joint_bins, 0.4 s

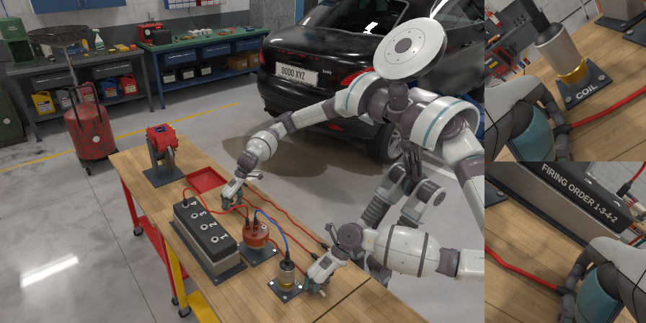R joints 58 53 -47 104 41 -59 32, 731 -289 -1, 0 -1 -100, 98 19 0, 0, tips 24 43 132, 27 70 134, 9 54 82. L joints 64 61 -65 120 25 -71 73, 631 267 -2, -1 0 -100, -99 -16 1, 1, tips 23 -42 132, 27 -74 134, 9 -54 81. Torso joints 469. Base. Camera 1147 843 1009, -33 -78 -52, -91 41 -4

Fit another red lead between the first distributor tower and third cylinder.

132 128 140 146 130 106 168 0 128 128 128 128 128 128 128 129 126 134 139 142 138 153 132 125 0 128 128 128 128 128 128 128 127 127 128 128 128 128
